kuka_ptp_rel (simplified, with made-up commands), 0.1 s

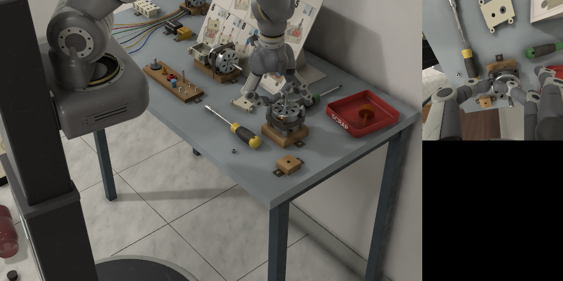R joints 28 42 31 121 -53 34 33, 507 -10 103, 0 0 -100, 100 -10 0, 3, tips 0 -16 158, 30 95 176, 0 10 160, -30 96 176. Torso joints 858. Camera -217 -1133 1046, 34 70 -62, 88 -47 -4

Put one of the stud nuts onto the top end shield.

PTP_REL {A1 0.84, A2 0.18, A3 0.96, A4 0.03, A5 -1.06, A6 0.57, A7 -2.00}
GRIP(0.0)
SET_thumb({thumb_x 0.0, thumb_y -3.8, thumb_z 1.3})
SET_middle({middle_x 0.0, middle_y 4.0, middle_z 2.0})
SET_torso({t1 -1.0})
